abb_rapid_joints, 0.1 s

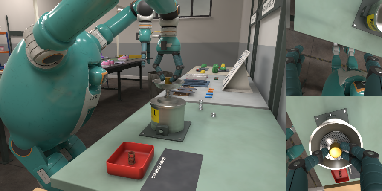R joints 137 56 -96 107 116 -80 99, 445 -73 203, 0 0 -100, 91 -42 0, 24, tips 0 -21 144, 12 20 146, -12 21 146. L joints 148 73 -96 129 -56 80 -10, 340 135 240, -1 0 -100, 0 -100 0, 126, tips 0 75 146, 12 -74 146, -12 -74 146. Torso joints 414. Base. Camera 440 -880 333, -10 97 -24, 99 11 -1
T_ROB_R: MoveAbsJ [137.1,56.4,-95.6,106.6,116.4,-79.5,98.5], vmax, fine, tool0;
T_ROB_R: g_MoveTo 24.2;
T_ROB_R: Set_thumb [0.0,-20.6,144.2];
T_ROB_R: Set_index [11.5,20.5,146.2];
T_ROB_R: Set_middle [-11.5,20.9,146.0];
T_ROB_L: MoveAbsJ [147.6,73.3,-96.1,129.2,-56.1,80.5,-10.0], vmax, fine, tool0;
T_ROB_L: g_MoveTo 126.1;
T_ROB_L: Set_thumb [0.0,74.8,145.8];
T_ROB_L: Set_index [11.5,-74.0,146.5];
T_ROB_L: Set_middle [-11.5,-74.2,146.5];
Set_torso [414.2];
Set_base [0.0,0.0,0.0];

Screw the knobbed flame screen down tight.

T_ROB_R: MoveAbsJ [134.3,56.8,-91.7,106.9,114.5,-81.8,70.8], vmax, fine, tool0;
T_ROB_R: g_MoveTo 24.0;
T_ROB_R: Set_thumb [0.0,-20.2,143.4];
T_ROB_R: Set_index [11.5,20.1,146.0];
T_ROB_R: Set_middle [-11.5,20.8,145.9];
T_ROB_L: MoveAbsJ [147.7,73.3,-96.1,129.2,-56.0,80.5,-9.9], vmax, fine, tool0;
T_ROB_L: Set_thumb [0.0,74.5,145.8];
T_ROB_L: Set_index [11.5,-74.1,146.4];
T_ROB_L: Set_middle [-11.5,-73.5,146.2];
